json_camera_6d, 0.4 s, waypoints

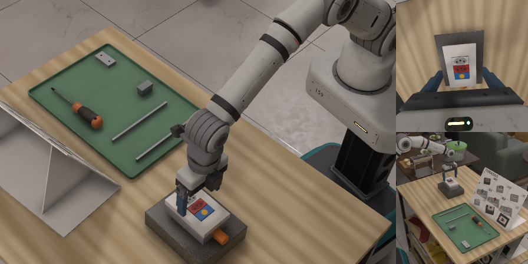R 2 144 1461, -7 66 75, 71 -49 50, 94. Camera 1320, 6 -66 -75
{"arm": {"position": [0.002, 0.144, 1.461], "rotation": [-0.700, -0.567, 0.433, 0.710, -0.494, 0.501], "gripper": 0.094}}

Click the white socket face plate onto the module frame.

{"arm": {"position": [0.016, 0.097, 1.424], "rotation": [-0.701, -0.567, 0.433, 0.710, -0.495, 0.501], "gripper": 0.094}}
